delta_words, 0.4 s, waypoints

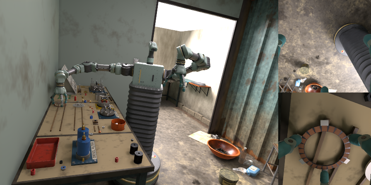R -615 526 1386, 2 100 0, 99 -2 11, 94, tips 0 -54 146, 49 28 147, -48 27 147. L 283 207 1136, 0 100 0, -99 0 10, 142, tips 0 82 147, 71 -41 147, -71 -41 147. Base. Camera 550, 3 24 97, 99 -13 0

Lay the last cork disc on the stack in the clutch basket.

R right 2 up 37 near 1 tipaway 0 close 15t500514499i479488498m520489498 L left 1 near 1 tipaway 0 B500500500
